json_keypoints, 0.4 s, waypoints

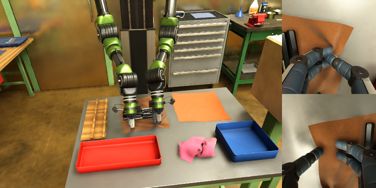R 613 -15 868, -8 -1 -100, -99 -15 8, 21, tips 0 -18 145, 12 20 147, -12 19 146. L 587 112 872, -4 0 -100, 99 15 -4, 0, tips 0 -1 143, 12 -2 146, -12 -1 146. Base. Camera 1395 76 1560, -84 -4 -54, -3 100 -4
{"right": {"points": [622.0, -13.4, 987.6, 632.9, -11.5, 866.4, 592.8, -17.5, 869.6], "thumb": [0.0, -18.3, 144.8], "index": [11.5, 19.5, 146.5], "middle": [-11.5, 19.4, 146.4]}, "left": {"points": [592.0, 112.9, 992.2, 596.7, 114.0, 871.9, 577.0, 110.9, 872.7], "thumb": [0.0, -0.7, 143.5], "index": [11.5, -1.6, 146.1], "middle": [-11.5, -1.1, 145.9]}, "base": [0.0, 0.0, 0.000]}

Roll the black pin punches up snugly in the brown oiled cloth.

{"right": {"points": [619.9, -14.0, 983.5, 617.3, -14.9, 863.0, 595.2, -18.2, 865.6], "thumb": [0.0, -6.5, 141.0], "index": [11.5, 8.7, 143.5], "middle": [-11.5, 8.5, 143.4]}, "left": {"points": [592.3, 112.9, 992.0, 597.1, 114.0, 871.7, 577.2, 111.0, 872.6], "thumb": [0.0, -21.7, 129.5], "index": [11.5, 17.7, 135.3], "middle": [-11.5, 17.2, 135.6]}, "base": [-0.1, 0.2, 0.000]}
